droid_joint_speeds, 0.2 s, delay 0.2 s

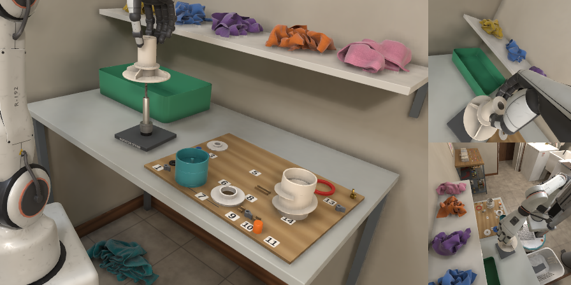R joints -38 2 81 -21 70 -17, 518 377 340, 1 -1 -100, 81 59 0, 47, tips 22 34 176, 30 102 178, 5 103 178, -18 97 173, -39 101 155. Torso joints 373. Base. Camera 19 -666 572, 54 71 -44, 82 -57 8

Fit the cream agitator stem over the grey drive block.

[0.00, -0.01, 0.05, 0.02, -0.06, 0.02, 0.76, 0.000, 0.000, 0.000, 0.000, 0.000, 0.000, 0.000, 0.000, 0.000, 0.000, 0.000, 0.000, 0.000, 0.000, 0.000, 0.000, 0.000, 0.000, 0.00]
